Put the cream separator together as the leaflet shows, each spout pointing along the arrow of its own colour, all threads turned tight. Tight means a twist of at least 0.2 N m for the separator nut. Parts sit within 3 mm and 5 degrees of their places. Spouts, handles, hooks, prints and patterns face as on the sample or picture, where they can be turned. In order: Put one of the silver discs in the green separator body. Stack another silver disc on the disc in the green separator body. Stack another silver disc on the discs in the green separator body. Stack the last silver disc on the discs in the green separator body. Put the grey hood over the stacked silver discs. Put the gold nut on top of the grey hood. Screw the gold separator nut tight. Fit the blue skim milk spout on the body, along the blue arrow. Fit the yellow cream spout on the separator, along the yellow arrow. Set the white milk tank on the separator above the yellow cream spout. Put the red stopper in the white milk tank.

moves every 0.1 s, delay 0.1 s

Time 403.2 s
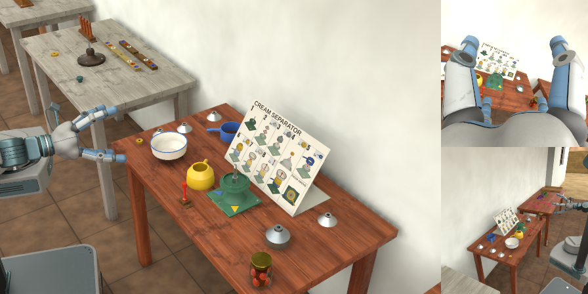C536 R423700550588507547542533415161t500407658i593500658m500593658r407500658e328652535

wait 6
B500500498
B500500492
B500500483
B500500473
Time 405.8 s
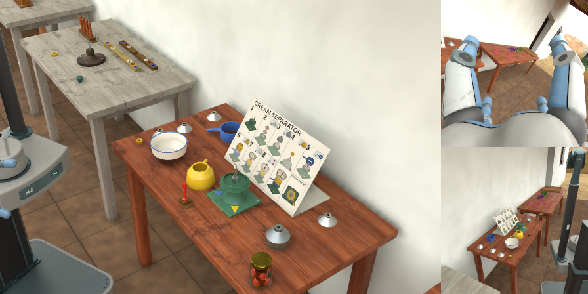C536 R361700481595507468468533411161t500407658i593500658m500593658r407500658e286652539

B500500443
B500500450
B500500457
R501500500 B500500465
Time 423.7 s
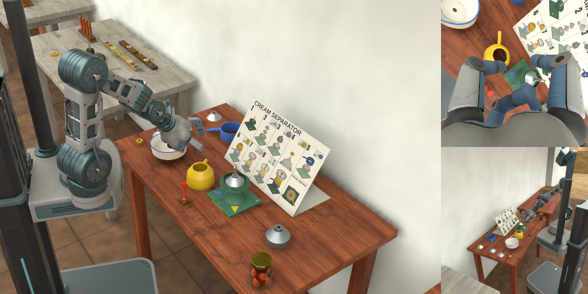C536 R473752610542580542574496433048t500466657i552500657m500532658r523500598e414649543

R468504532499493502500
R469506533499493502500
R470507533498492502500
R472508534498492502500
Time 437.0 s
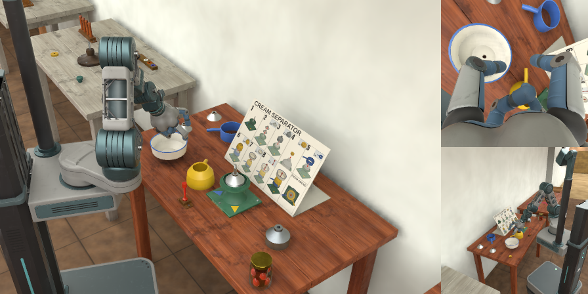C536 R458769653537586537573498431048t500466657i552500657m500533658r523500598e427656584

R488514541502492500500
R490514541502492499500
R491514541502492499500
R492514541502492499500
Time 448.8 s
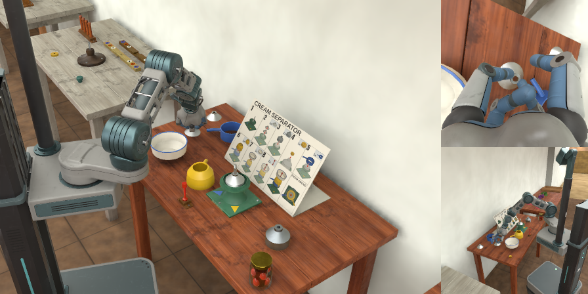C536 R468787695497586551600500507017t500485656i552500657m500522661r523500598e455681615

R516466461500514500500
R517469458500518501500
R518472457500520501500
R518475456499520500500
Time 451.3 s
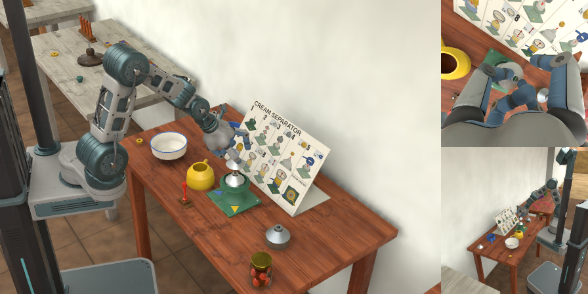C536 R510757602547586520539500408017t500485655i552500657m500522661r523500598e438652557

R500507501496501499500
R500513501495501500500
R500518501495501500500
R499521500
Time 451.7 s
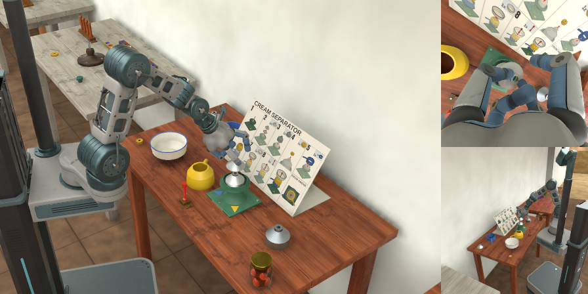C536 R510760602548586516538496408017t500486655i552500657m500522661r523500598e439654560

R499519500
R499515500
R500512500
R500509500
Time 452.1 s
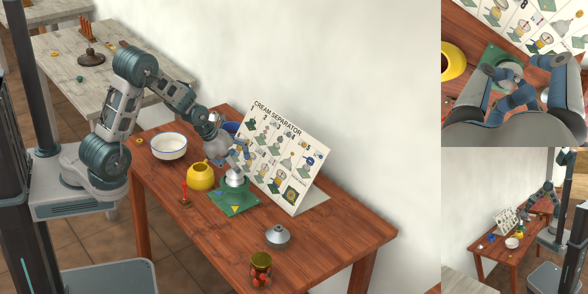C536 R510768602548587514538493408017t500486655i552500657m500522661r523500598e443656565

R500508500
R500506500
R500504500
hold
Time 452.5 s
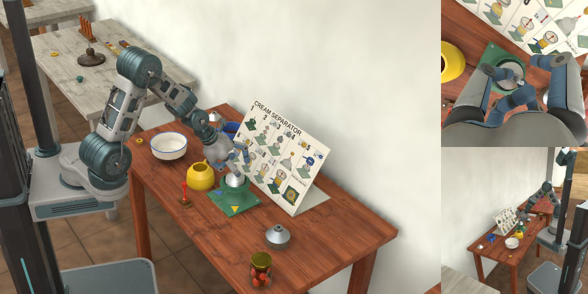C536 R510772602548587514538493408017t500486655i552500657m500522661r523500598e445658566

hold
hold
R500500500t500488498m500508500
Rt500490497m500508499
Rt500490497
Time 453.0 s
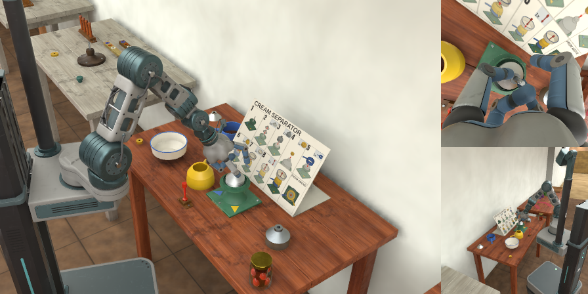C536 R510772602548587514538493408019t500484655i552500657m500522660r523500598e445658567

Rt500486501m500508499
Rt500489504m500505499
Rt500493504m500503498
Rt500498503
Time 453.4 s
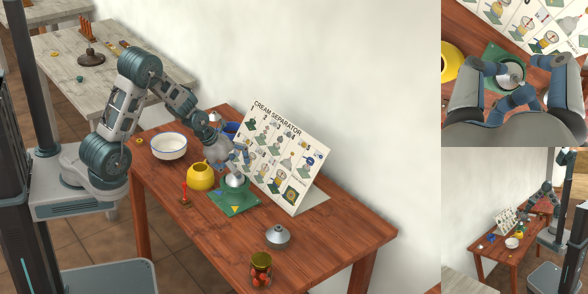C536 R510772602548587514538494408046t500467654i552500657m500532659r523500598e445658567

hold
hold
hold
R500495500
R500490500
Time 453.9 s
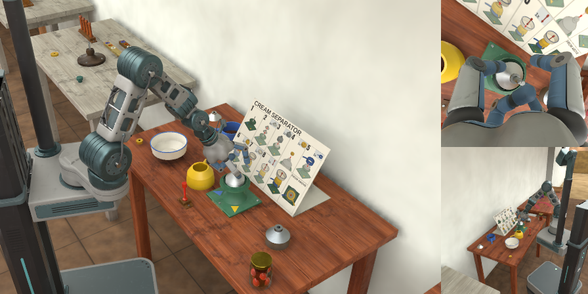C536 R510772602548587514538493408048t500465657i552500657m500532658r523500598e445658567

R498485499
R495480499
R491472502
R488468508500499500500
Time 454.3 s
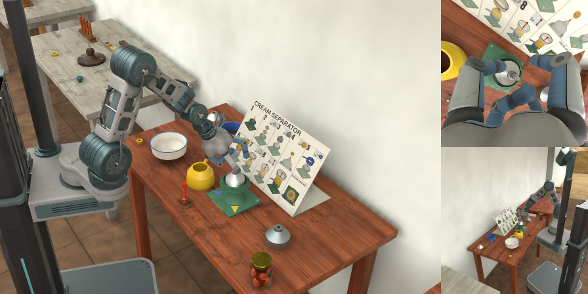C536 R509764602548587514538494408048t500465657i552500657m500532658r523500598e441655563

R486470519500498500500
R485476528500497500500
R485484536500496499500
R486491540501495499500
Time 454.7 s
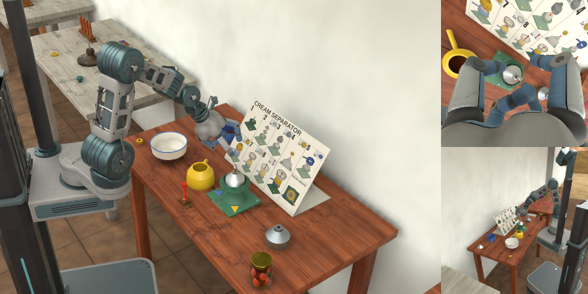C536 R503753611548586516541494409048t500465657i552500657m500532658r523500598e434651560

R488496542501493499500
R489501542501492499500
R490504542502493499500
R490506542502493499500
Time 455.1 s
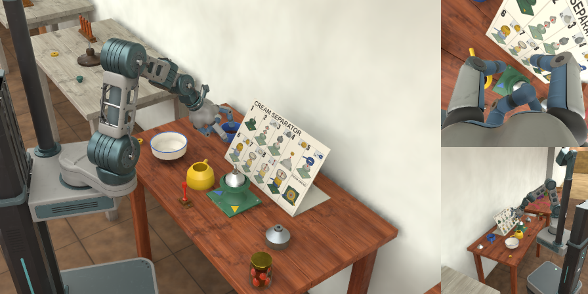C536 R497752628547585522550494414048t500465657i552500657m500532658r523500598e435651567

R491507543502492499500
R492509542502492499500e505510524
R492510541502492499500
R492510541502492499500
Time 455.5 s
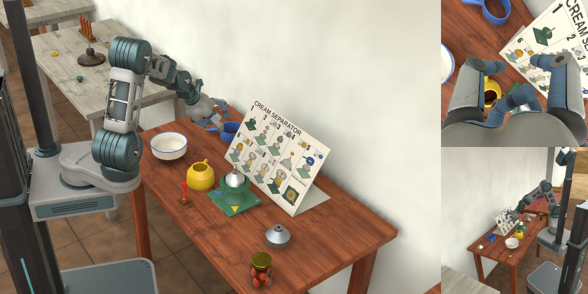C536 R493755647546584529559496419048t500465657i552500657m500532658r523500598e437654577

R493511542502492499500
R494513542502492499500
R495513541502493499500
R495514541502493499500
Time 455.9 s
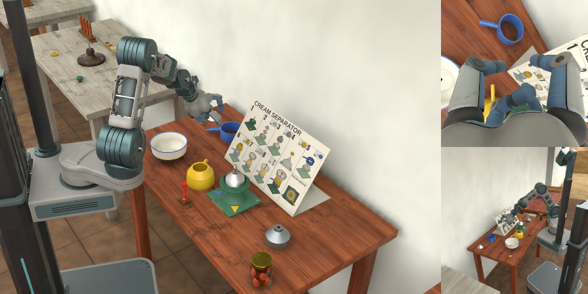C536 R490760665543583536568497427048t500465657i552500657m500532658r523500598e440659590

R495514541502492499500
R495514541502492499500
R495514540503492499500
R496515540503492499500
